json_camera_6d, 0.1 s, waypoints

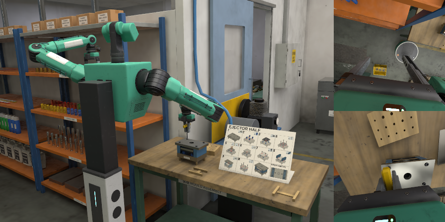R 144 140 2024, 5 97 23, 81 9 -59, 15. L -531 -296 2042, 4 98 21, 82 9 -57, 110. Base. Camera 773, -4 -98 -22
{"right": {"position": [0.144, 0.140, 2.024], "rotation": [0.590, -0.216, 0.778, 0.805, 0.092, -0.585], "gripper": 0.015}, "left": {"position": [-0.531, -0.296, 2.042], "rotation": [0.577, -0.195, 0.793, 0.816, 0.093, -0.571], "gripper": 0.110}, "base": [0.000, 0.000, 0.000]}

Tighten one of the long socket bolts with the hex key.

{"right": {"position": [0.145, 0.140, 2.023], "rotation": [0.998, -0.053, -0.017, -0.006, 0.210, -0.978], "gripper": 0.000}, "left": {"position": [-0.531, -0.296, 2.043], "rotation": [0.577, -0.196, 0.793, 0.816, 0.093, -0.571], "gripper": 0.110}, "base": [0.000, 0.000, 0.000]}
